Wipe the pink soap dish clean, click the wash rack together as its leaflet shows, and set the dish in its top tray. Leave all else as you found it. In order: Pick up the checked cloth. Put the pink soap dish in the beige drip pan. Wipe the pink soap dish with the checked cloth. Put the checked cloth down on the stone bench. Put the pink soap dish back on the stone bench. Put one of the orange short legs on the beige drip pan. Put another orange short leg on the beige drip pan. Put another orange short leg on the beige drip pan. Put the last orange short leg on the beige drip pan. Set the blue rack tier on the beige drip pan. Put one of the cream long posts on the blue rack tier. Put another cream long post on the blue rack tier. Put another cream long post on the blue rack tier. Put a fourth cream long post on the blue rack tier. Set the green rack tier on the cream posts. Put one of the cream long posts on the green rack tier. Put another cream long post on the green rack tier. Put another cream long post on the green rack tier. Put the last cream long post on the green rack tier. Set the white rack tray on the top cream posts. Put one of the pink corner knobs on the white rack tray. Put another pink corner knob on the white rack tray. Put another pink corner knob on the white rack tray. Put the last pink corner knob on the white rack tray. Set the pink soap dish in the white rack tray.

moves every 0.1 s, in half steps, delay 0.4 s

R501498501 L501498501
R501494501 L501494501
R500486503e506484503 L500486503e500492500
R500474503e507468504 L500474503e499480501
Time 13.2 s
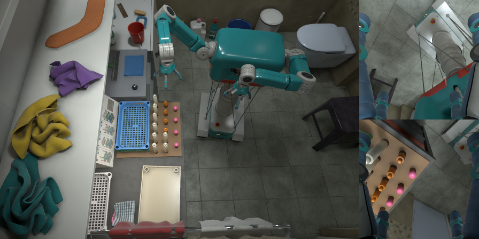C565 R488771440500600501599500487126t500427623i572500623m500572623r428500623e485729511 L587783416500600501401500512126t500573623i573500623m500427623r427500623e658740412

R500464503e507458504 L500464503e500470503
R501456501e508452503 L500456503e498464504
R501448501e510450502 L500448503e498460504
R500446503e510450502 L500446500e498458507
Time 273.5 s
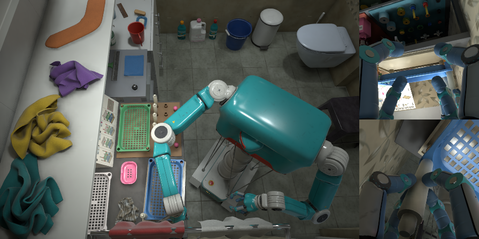C565 R505791260511598482523515596015t500486622i514500621m500515621r486500621e488739340 L574800274436577501540534415050t500532623i532500623m500468623r468500623e669796267

R500496502t500509496i487500494m500487494r513500494
R500494502t500499500i501500500m500501500r499500500
Rt500498500i502500500m500502500r498500500
Rt500497499i502500499m500502499r498500499
Rt500497499i503500499m500503499r497500499
Rt500487500i514500500m500513500r487500500
Rt500487501i515500501m500514501r485500500
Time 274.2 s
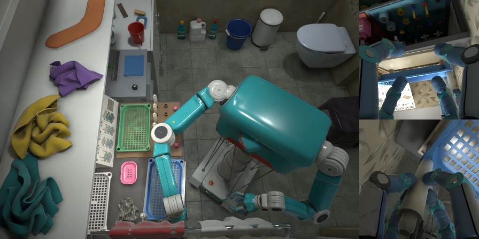C565 R505790260512598483523515596016t500485622i514500622m500515622r485500622e488738340 L574800274436577501540534415050t500532623i532500623m500468623r468500623e669796267

Rt500489501r489500501
Rt500495501i506500501m500506501
R502492502
R502466502
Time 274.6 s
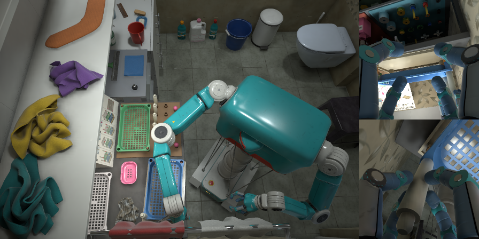C565 R505790260512598482523515596028t500479622i520500622m500520621r479500622e488738340 L574800274436577501540534415050t500532623i532500623m500468623r468500623e669796267

R501436504
R498416514500502502500
R493414531502504502500
R483436562504508501500
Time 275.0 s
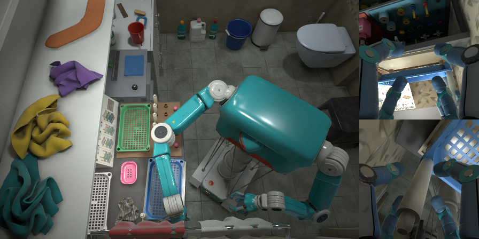C565 R505790260512598482523515596050t500468623i531500623m500531623r468500623e488738340 L574800274436577501540534415050t500532623i532500623m500468623r468500623e669796267

R475462591504510501500
R471476605506512501500
R471476605506514501500
R473476603506512503500
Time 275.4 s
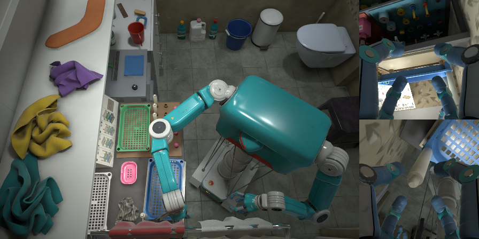C565 R504774263510598483524515596050t500468623i531500623m500532623r468500623e485730342 L574800274436577501540534415050t500532623i532500623m500468623r468500623e669796267

R471478603506512503500
R471476605506514501500
R471478605506514501500
R471482605506512501500
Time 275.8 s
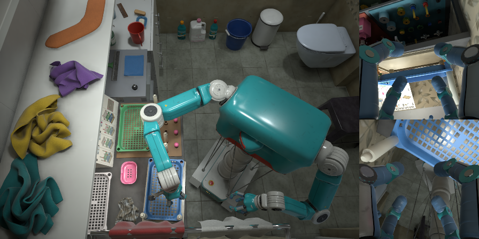C565 R498767284508599485533512594050t500468623i531500623m500532623r468500623e475727360 L574800274436577501540534415050t500532623i532500623m500468623r468500623e669796267

R471488603506512501500
R471504605506512501500
R471520603506512501500
R474532597506512501500
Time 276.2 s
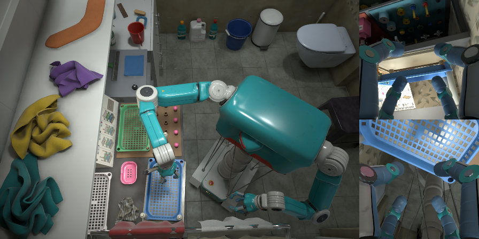C565 R491763307505599488542509590050t500468623i531500623m500532623r468500623e469723381 L574800274436577501540534415050t500532623i532500623m500468623r468500623e669796267

R474540595506512501500
R472544593506512501500
R472544595506512503500
R474544593504512503500
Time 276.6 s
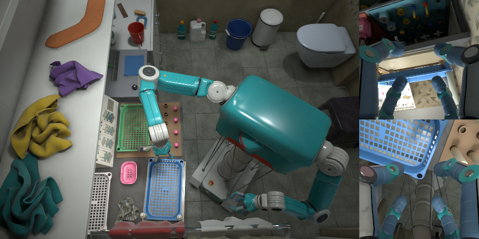C565 R485764329503600491550506586050t500468623i531500623m500532623r468500623e470718404 L574800274436577501540534415050t500532623i532500623m500468623r468500623e669796267

R474546593504512501500
R472546595506512501500
R475542591506510501500
R479536578504510501500
